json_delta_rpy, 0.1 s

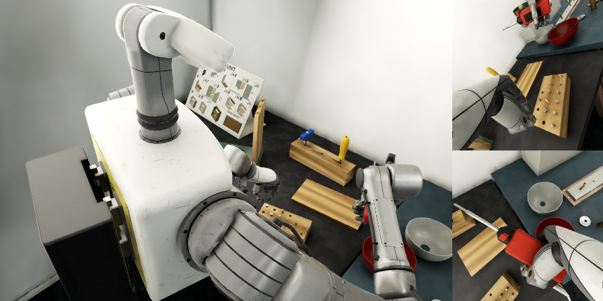R 620 -42 947, -26 67 -69, 60 -45 -66, 0, tips 17 39 130, 23 57 131, 6 49 130, -11 57 129. L 452 194 871, 8 8 -99, -97 25 -6, 2, tips 16 -37 134, 17 -64 135, 7 -47 80, -11 -43 72. Base. Camera -93 -474 1736, 40 68 -61, 87 -50 0

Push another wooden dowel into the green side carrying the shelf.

{"left": {"position": {"x": -4.3, "y": -2.5, "z": -5.8}, "rotation": {"roll": -1.1, "pitch": 1.0, "yaw": 0.2}, "grip": 0.05}}
